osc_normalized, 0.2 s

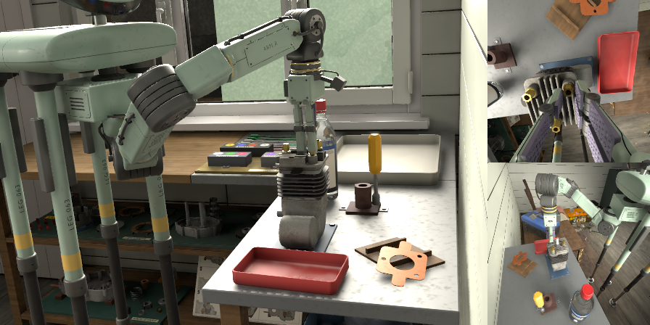R 579 197 238, 0 -1 -100, 24 -97 1, 19. Base. Camera 1313 -813 536, -65 71 -26, 75 66 -8

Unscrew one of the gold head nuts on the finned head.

[0.000, 0.019, -0.008, -0.005, -0.002, -0.667, 0.68, 0.000, 0.000, 0.000]
